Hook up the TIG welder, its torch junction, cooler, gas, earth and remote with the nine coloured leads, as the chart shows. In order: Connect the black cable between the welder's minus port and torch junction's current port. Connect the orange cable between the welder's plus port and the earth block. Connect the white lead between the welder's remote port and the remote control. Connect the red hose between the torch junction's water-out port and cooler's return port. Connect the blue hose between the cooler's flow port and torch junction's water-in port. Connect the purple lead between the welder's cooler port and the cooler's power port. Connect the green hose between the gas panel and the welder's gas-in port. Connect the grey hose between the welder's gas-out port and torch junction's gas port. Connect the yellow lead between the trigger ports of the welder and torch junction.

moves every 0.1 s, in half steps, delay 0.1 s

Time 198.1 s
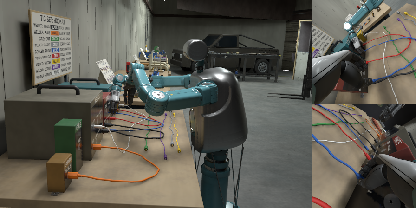C512 R434619724483598500499500400010t516533624i524558625m507558625e503576775 L464589660492600500541504409031t515476624i524430625m506430625e500572577

R478500507500500500500
R477500506501500498500
hold
R482498505
hold
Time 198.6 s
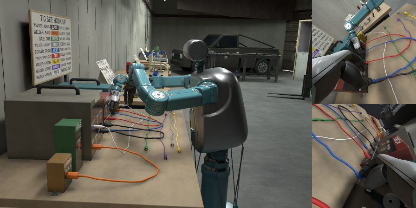C512 R432619724479598501498500400010t518533624i524559625m507558625e504577776 L464589660492600500541504409031t515476624i524430625m506430625e500572577

hold
R491498503501498488500e486484478
R498498503500498486500
R502498501
R504498501
hold
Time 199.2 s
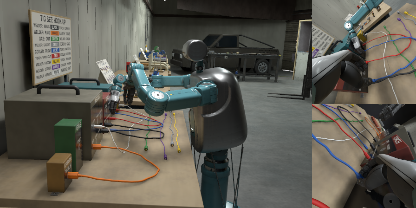C512 R433619724480598501497500400010t516533624i523559625m507558625e504576777 L463589660492600500542504409031t515476624i524430625m506430625e500572577

R504498501
hold
hold
Rt503521492i499490496m499490495 L509498501501496498500
R506496499t501507498i500497499m500496499 L519496501502490497500
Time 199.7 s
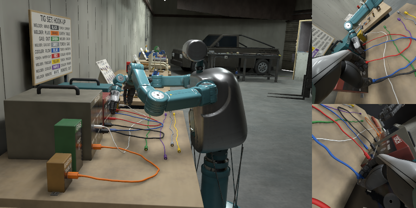C512 R433619724481598501497500400010t515533624i523558625m507558625e504575777 L463589660492600501542504409031t515476624i524430625m506430625e500572577

R510484500t500499500i500501500m500501500 L528494498503482495500
R517468500i500502500m500501500 L536494498505478493500
R534450499t501499500i499502500m500502500 L530496499503482492500
R552444499t500495500i500506500m500506500 L520498499502488494500
R570444500t500492500i500509500m500509500 L510500500
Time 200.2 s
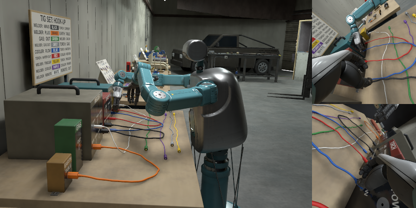C512 R439611724484599501498500400014t515531624i523561625m507560626e505573779 L471588660497600503555504417031t515476624i524430625m506430625e502571575

R585444500t500494500e542476555
R588450507499508497500e550474558 L502500501500500500500
R579456513499518497500
R557468520498526499500m499501500 L500500500
R533476525498534499500
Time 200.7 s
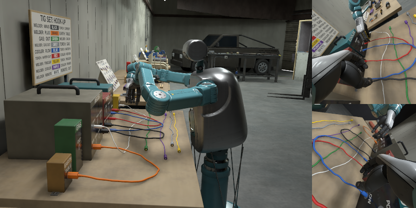C512 R459598726484599502490501401029t515525624i523569625m507569626e516567793 L471588660498600503557504418031t515476624i524430625m506430625e502570574

R520482531498536499500
R516482530498536499500
R516482530500536500500
R516482530501538498500
R515482532499538497500
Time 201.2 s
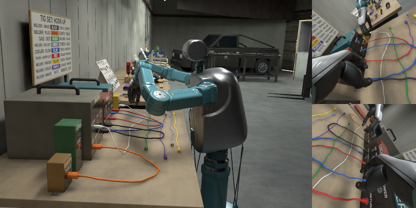C512 R465593734486599506458500409030t515524624i523569625m506569626e527564802 L471588660498600503556504418031t515476624i524430625m506430625e502570574

R515482532498536499500
R516482530500536500500
R514480529500536500500
R514482529500538500500
R515482532500538500500e525484510
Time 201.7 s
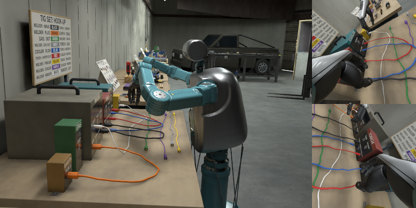C512 R469588742489599510429500429030t515524624i523569625m506569626e535562806 L471588660498600503556504418031t515476624i524430625m506430625e502570574

R515482532500536500500
R516480530500536500500
R515482532501536498500
R513482531501536498500
R512484528500534500500
